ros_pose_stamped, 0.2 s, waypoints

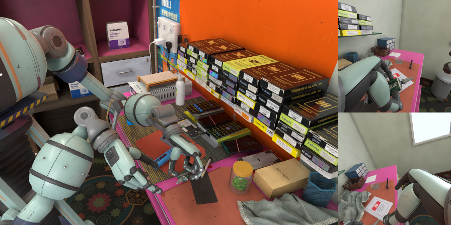R 508 30 211, 66 36 -66, 48 -88 1, 47, tips 15 4 124, 15 89 125, 7 44 74, -10 40 66. L 556 125 120, 10 -63 -77, -98 5 -17, 18, tips 17 -24 107, 17 -69 108, 6 -45 63, -10 -43 55. Camera 687 -360 671, -29 79 -53, 94 34 0
right_pose: {position: {x: 0.5082, y: 0.0300, z: 0.2115}, orientation: {x: -0.882, y: -0.227, z: -0.400, w: 0.100}}
right_gripper: {position: 0.0473}
right_thumb: {thumb_x: 0.0151, thumb_y: 0.0040, thumb_z: 0.1241}
right_index: {index_x: 0.0151, index_y: 0.0891, index_z: 0.1251}
right_middle: {middle_x: 0.0066, middle_y: 0.0436, middle_z: 0.0741}
right_ring: {ring_x: -0.0103, ring_y: 0.0399, ring_z: 0.0659}
left_pose: {position: {x: 0.5564, y: 0.1249, z: 0.1199}, orientation: {x: 0.628, y: -0.701, z: 0.283, w: 0.182}}
left_gripper: {position: 0.0176}
left_thumb: {thumb_x: 0.0166, thumb_y: -0.0240, thumb_z: 0.1066}
left_index: {index_x: 0.0170, index_y: -0.0686, index_z: 0.1080}
left_middle: {middle_x: 0.0061, middle_y: -0.0446, middle_z: 0.0629}
left_ring: {ring_x: -0.0099, ring_y: -0.0432, ring_z: 0.0554}

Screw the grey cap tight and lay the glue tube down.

right_pose: {position: {x: 0.5060, y: 0.0078, z: 0.2124}, orientation: {x: -0.867, y: -0.285, z: -0.405, w: 0.051}}
right_thumb: {thumb_x: 0.0151, thumb_y: 0.0048, thumb_z: 0.1241}
right_index: {index_x: 0.0151, index_y: 0.0893, index_z: 0.1251}
right_middle: {middle_x: 0.0065, middle_y: 0.0437, middle_z: 0.0741}
right_ring: {ring_x: -0.0103, ring_y: 0.0398, ring_z: 0.0653}
left_pose: {position: {x: 0.5560, y: 0.1270, z: 0.1109}, orientation: {x: 0.686, y: -0.670, z: 0.240, w: 0.152}}
left_gripper: {position: 0.0029}
left_thumb: {thumb_x: 0.0168, thumb_y: -0.0300, thumb_z: 0.1044}
left_index: {index_x: 0.0180, index_y: -0.0609, index_z: 0.1049}
left_middle: {middle_x: 0.0061, middle_y: -0.0446, middle_z: 0.0628}
left_ring: {ring_x: -0.0099, ring_y: -0.0433, ring_z: 0.0554}
